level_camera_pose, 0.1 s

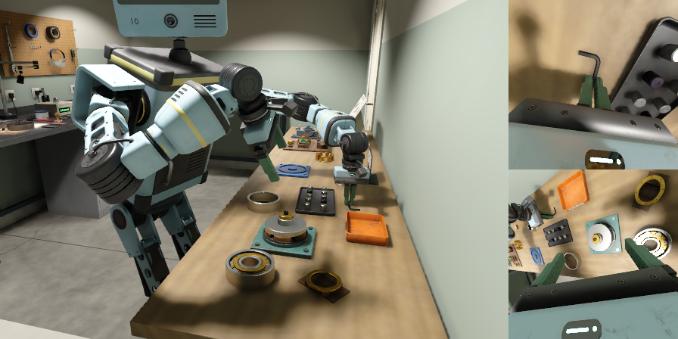R 56 219 788, 40 86 32, -19 42 -89, 110. L 331 464 1125, 0 100 0, -99 0 12, 6. Base. Camera 478, 0 30 96, 100 0 0
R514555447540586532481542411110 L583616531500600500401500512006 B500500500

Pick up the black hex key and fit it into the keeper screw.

R516560455528592528478535409110 L583616531500600500401500513000
